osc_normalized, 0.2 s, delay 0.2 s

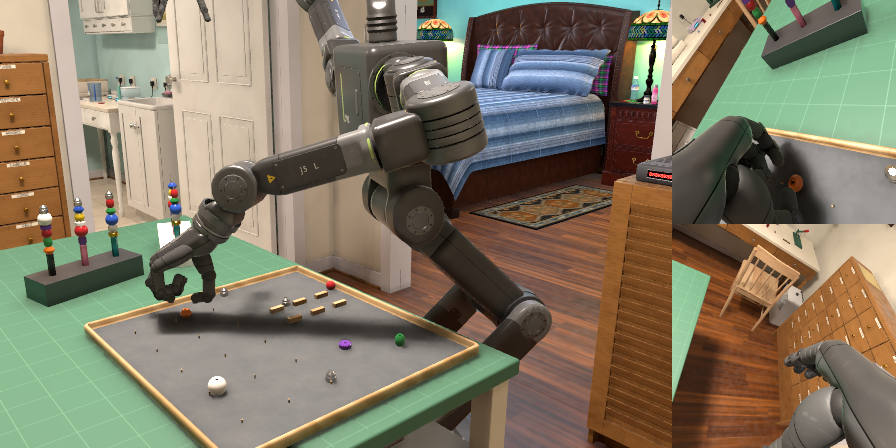R 416 -369 479, 0 0 -100, 100 0 0, 96, tips 15 -12 123, 21 106 124, 4 106 125, -13 107 122, -28 104 102. L 476 397 27, 0 0 -100, -94 34 0, 13, tips 17 -27 106, 18 -67 108, 7 -43 74, -10 -41 65, -21 -39 59. Base. Camera 479 1350 423, -24 -93 -28, -97 26 -1

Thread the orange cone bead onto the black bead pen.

[0.000, 0.000, 0.000, 0.000, 0.000, 0.000, -1.00, 0.000, 0.000, 0.000, 0.000, 0.000, 0.000, 0.000, 0.000, 0.000, 0.000, 0.000, 0.000, 0.000, 0.000, 0.000, -0.006, 0.003, -0.073, 0.000, 0.000, 0.000, 0.72, 0.000, 0.000, 0.000, 0.000, 0.000, 0.000, 0.000, 0.000, 0.000, 0.000, 0.000, 0.000, 0.000, 0.000, 0.000, 0.000, 0.000, 0.000]
